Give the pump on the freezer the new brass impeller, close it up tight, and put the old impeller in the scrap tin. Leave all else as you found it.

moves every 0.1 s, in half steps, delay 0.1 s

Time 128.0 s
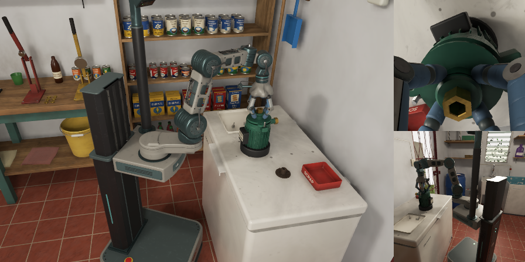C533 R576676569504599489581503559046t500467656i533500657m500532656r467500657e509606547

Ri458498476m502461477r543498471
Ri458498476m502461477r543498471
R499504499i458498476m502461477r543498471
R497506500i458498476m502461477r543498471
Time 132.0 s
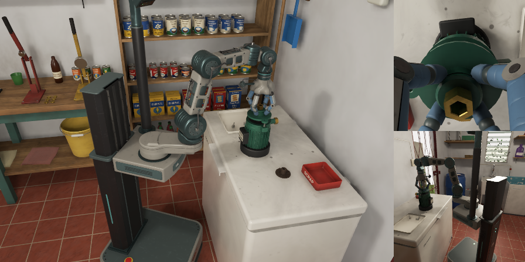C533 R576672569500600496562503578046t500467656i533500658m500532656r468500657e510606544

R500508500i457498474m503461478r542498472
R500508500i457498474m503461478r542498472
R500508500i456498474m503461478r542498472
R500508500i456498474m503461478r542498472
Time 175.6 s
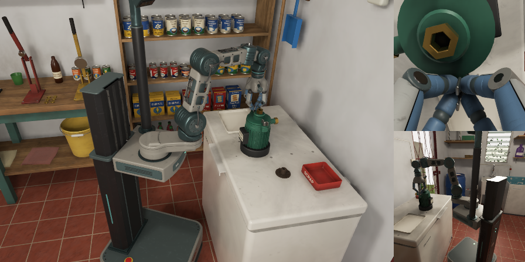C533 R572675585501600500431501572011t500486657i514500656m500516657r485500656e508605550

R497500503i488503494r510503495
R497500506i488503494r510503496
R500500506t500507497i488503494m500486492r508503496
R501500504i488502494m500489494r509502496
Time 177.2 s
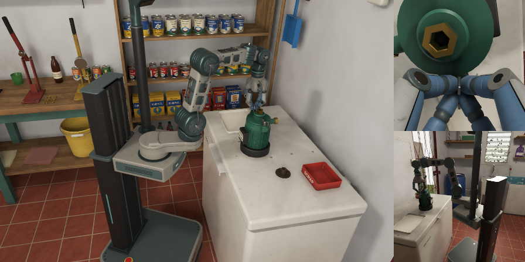C533 R572675585501600500431501572005t500486657i513500656m500511654r486500655e508605550

R504502501m501493496
R507502501
R508502503
R508500503500500500500m501493496
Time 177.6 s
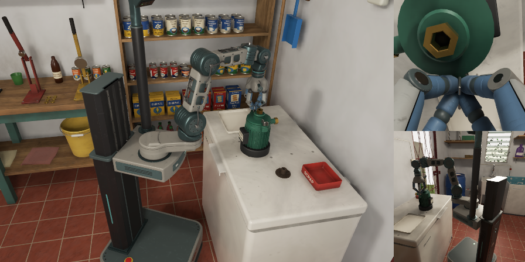C533 R572674585501600500431500572005t500487657i513500656m500511654r487500655e509606550

R503500500t500508495m501492496
R501502499m501492496
R501504499i487499493m502492497r507499497
Ri487499493m502493497r507499497
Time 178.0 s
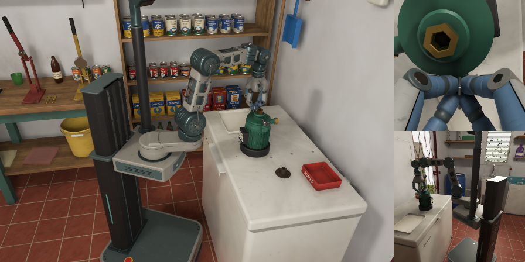C533 R572674585501600500431500572005t500487656i513500656m500511654r488500655e508606550

R503506500i487499493m502493497r507499497
R504506499i487499493m502493497r507499497
R506502497i487499493m502493497r507499497
R504502499i487499493m502493497r507499497
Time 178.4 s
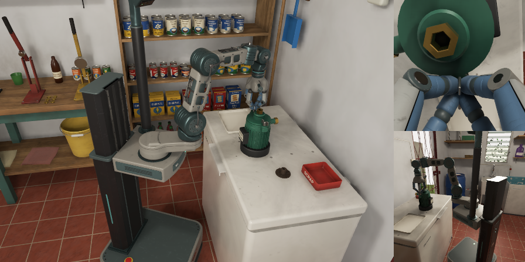C533 R572674585501600500431500572005t500487656i513500656m500511655r488500655e509606550

R501504499i487499492m502493496r507498496
Ri487498492m502493496r507498496
R501506499i486498492m502493497r506498496
Ri487498493m502494497r506498497
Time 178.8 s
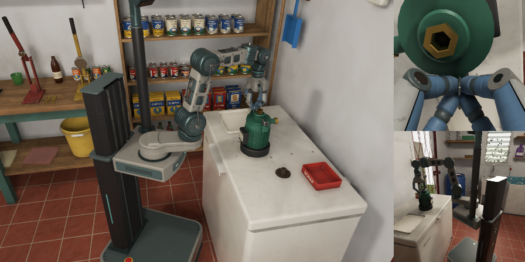C533 R572674585501600500431500572005t500487656i513500656m500511655r488500655e508606550

Ri487498492m502494497r506498497
R504504496i487498492m502494497r506498497
R506502494i487498492m502494497r506498497
Ri487498492m502494497r506498497
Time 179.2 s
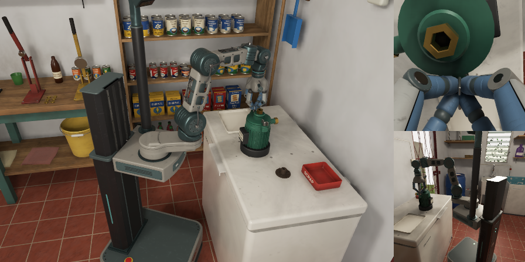C533 R572674585501600500431500572005t500488656i513500656m500511655r488500655e509606550

R503500494t501508496i487498492m502494497r506498497
R501500496i486498492m502494497r506498497
R500502497i486498493m502494498r505498498
R500504497t501508496i486498492m503494497r505498497
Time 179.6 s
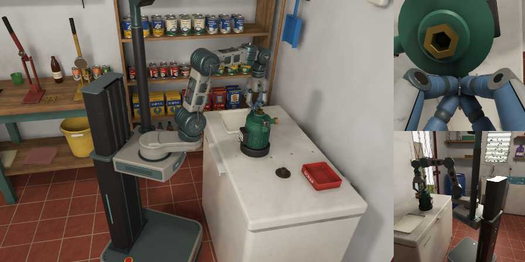C533 R572674585501600501431500572005t500488656i513500656m500512655r488500655e508606550

Rt501508496i486498492m503494498r505497498
R500506497t501508496i486497492m503495498r505497498
R501504496t501508496i486497492m503495498r505497498
R500502494t501508496i486497492m503495498r505497498
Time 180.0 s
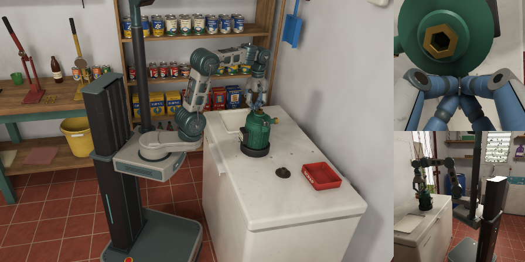C533 R572674585501600501431500572005t500488656i513500656m500511655r488500655e508605550

R499502496t501508496i486497492m503495498r505497498
R499504499t501508496i486497492m503495498r505497498
Rt501508496i486497491m503495498r505497497
R499506499t501508496i486497491m503496498r505497497
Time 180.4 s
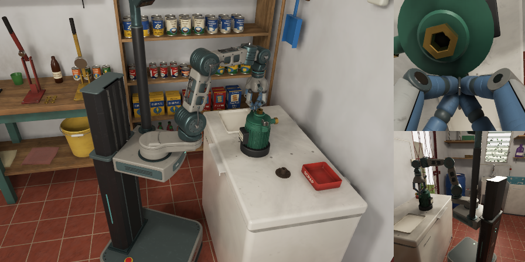C533 R572674585501600501431500572005t500488656i513500656m500511655r488500655e508605549

Rt501508496i486497492m503496499r505497498
R499504496t501508496i486497492m503496499r505497498
R497502497t501508496i486497492m503496499r505497498
R496502499t501508496i486497492m503496499r505497498
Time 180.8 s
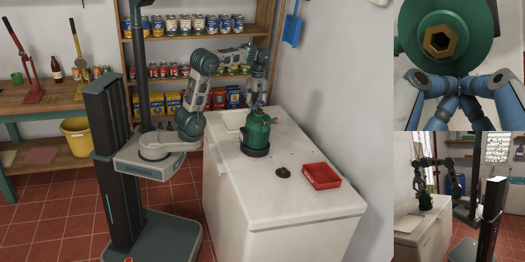C533 R572674585501600501431500572005t500487656i513500656m500511655r488500655e508605549

R496500499t501508496i485497491m503497499r505496498
R496498499t501508496i485497491m503497499r505496498
R499500499t501509496i485497491m503497499r505496498
R499502499t501509496i485496491m503497499r505496498
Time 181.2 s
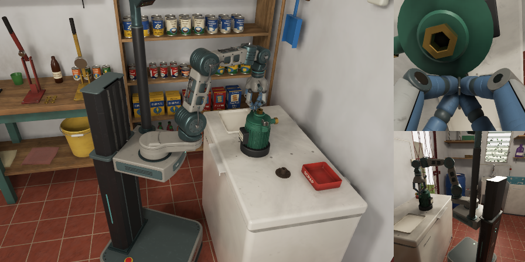C533 R572674585501600501431500572005t500487656i512500656m500511655r488500655e508605549

R499504499t501509495i486496491m503497498r505496497
R499506499t501508495i486496491m503497498r505496497
R497506500t501508495i486496492m503497499r504496498
R497504503t501508495i486496491m503497499r504496498
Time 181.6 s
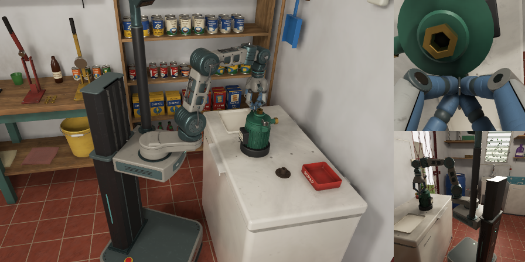C533 R572674585501600501431500572005t500488656i512500655m500511655r488500655e508605549

R496502504t501509495i486496491m503498499r504496498
R499502501t501509495i486496491m503498499r504496498
Rt501509496i486496492m503498500r504496498
R500504500t501509496i486496492m504498500r504495498
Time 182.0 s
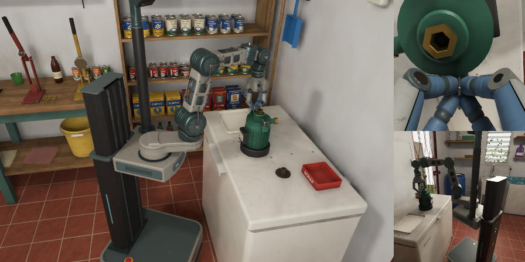C533 R572674585501600500431500572005t500487656i512500655m500511655r488500655e508605550

Rt501509496i486496492m504498500r504495498
R500506500t501509495i486496492m504498500r504495498
R499506501t501509495i486496492m504498500r504495498
R499502504t501509495i486496492m504498500r504495498
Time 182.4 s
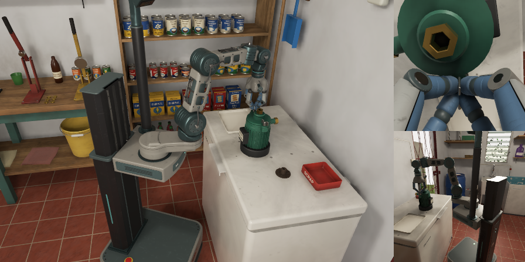C533 R572674585501600501431500572005t500488656i512500655m500511655r488500655e508605550

R500502508t501509495i486496492m504499500r504495498
Rt501509495i486496492m504499499r504495498
R500500508t501509495i486496492m504499500r504495499
R500500506t501509495i486496492m504499500r504495499
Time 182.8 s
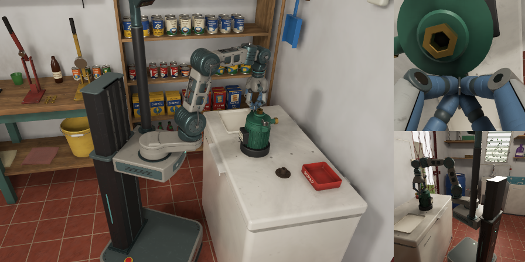C533 R572674585500600500431500573005t500488656i512500655m500511655r488500655e508606550

R500502503t501509495i486496492m504499500r504495498
Rt501509495i486496492m504499500r504495498
R500504500t501509495i486496492m504499500r504495498
R500506503t501509495i486496492m504499500r504495498
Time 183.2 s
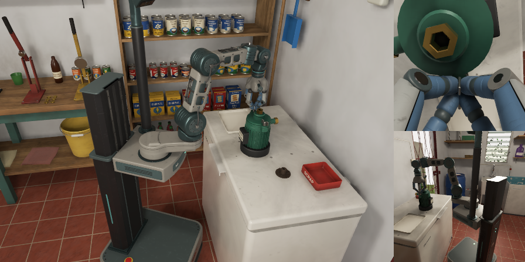C533 R572674585501600500431500572005t500488656i513500655m500511655r488500655e508605550

Rt501509495i486496492m503499500r504495498
R501502507t501509495i486496492m503499500r503495498
R503502506t501509495i486496492m503499500r503495498
R503502503t501509495i486496492m503499500r504495498
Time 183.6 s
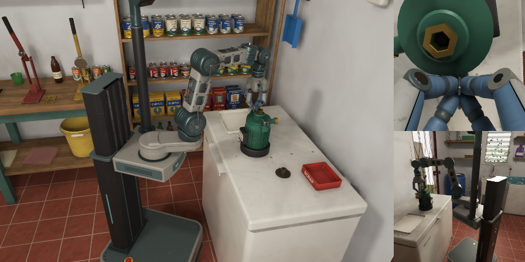C533 R572674585500600500431500572005t500488656i513500655m500511655r488500655e509606550

R501504501t501509495i486496492m503499500r504495498
Rt501509495i486496492m503499500r504495499
R503506500t501509495i486496492m503499500r504495499
Rt501509495i486496492m503499500r504495498
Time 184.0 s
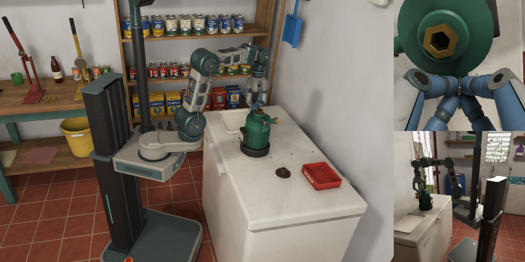C533 R572674585501600500431500572005t500488656i513500655m500511655r488500655e508606550

R504504501t501509495i486496492m503499500r504495498
R503502503t501509495i486496492m503499500r503495498
R501504501t501509495i486496492m503499500r503495498
Rt501509495i486496492m503499500r504495498
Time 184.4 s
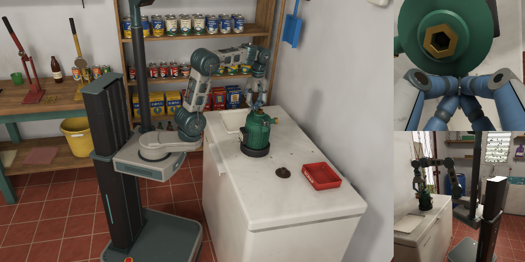C533 R572674585501600500431500572005t500488656i513500655m500511655r488500655e508606550

Rt501509495i486496492m503499500r504495498
R500506500t501509495i486496492m503499500r504495498
R501506501t501509495i486496492m503499500r504495498
R504502501t501509495i486496492m503499500r504495498
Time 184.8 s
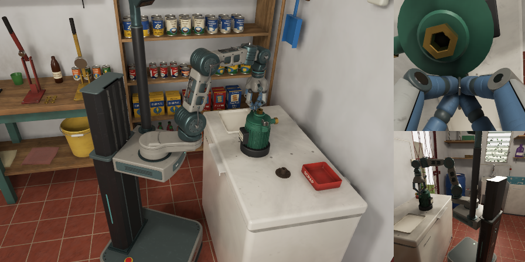C533 R572674585501600500431500572005t500488656i512500655m500511655r488500655e508606550

R507502501t501509495i486496492m503499500r504495498
R508502503t501509495i486496492m503498500r504495498
R508500503t501509495i486496492m503498499r504495498
R503500500t501509495i486496492m503498499r504495498
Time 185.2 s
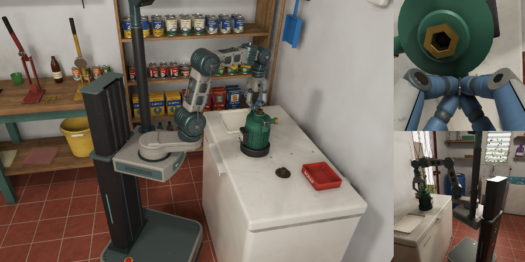C533 R572674585500600500431500572005t500488656i513500656m500512655r488500655e509606550

R503502500t501509495i486496492m503498500r504495499
R503504500t501509495i486496492m503498500r504495498
R501504499t501509495i486496492m503498500r504495498
R501506499t501509495i486496492m503498499r504495498
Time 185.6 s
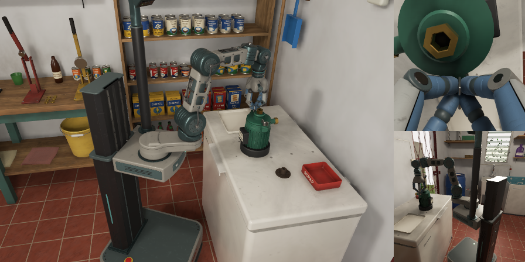C533 R572674585501600500431500572005t500488656i513500656m500511655r488500655e508606550

R503506500t501509495i486496492m503498499r503495498
R506502500t501509495i486496492m503498500r503495498
R508502500t501509495i486496492m503498500r503495498
R510502499t501509495i486496492m503498500r504495499
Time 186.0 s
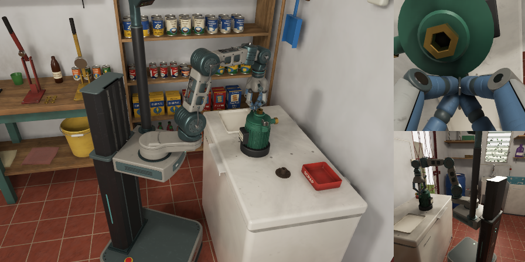C533 R572674585500600500431500572005t500488656i513500656m500512655r488500655e509606550

R510500499t501509495i486496492m503498500r503495499
R504500499t501509495i486496492m504498500r503495499
R501502499t501510494i486496491m504498499r503495498
R501504499t501509495i486496492m504498499r503495498
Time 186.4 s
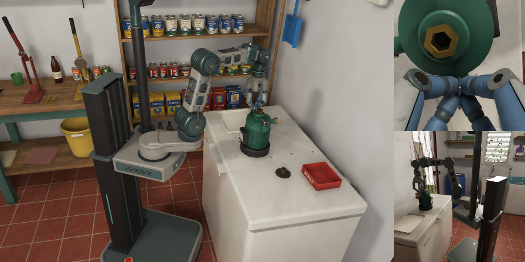C533 R572674585500600500431500572005t500488656i513500656m500512655r488500655e509606550

Rt501509495i486496492m504498499r503495498
R503506500t501509495i486496492m504498499r503495498
R504504499t501509496i486496492m504498500r503495499
R506502497t501509495i486496492m504498500r503495499
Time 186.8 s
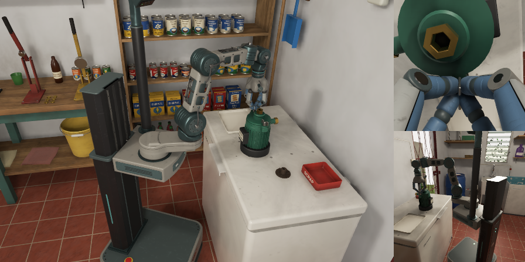C533 R572674585501600500431500572005t500488656i513500655m500512655r488500654e509606550

R503502497t501509495i486496492m504498500r503495499
Rt501509495i486496492m504498499r503495499
R501504499t501509495i486496492m504498499r503495498
Rt501509495i486496492m504498499r503495498
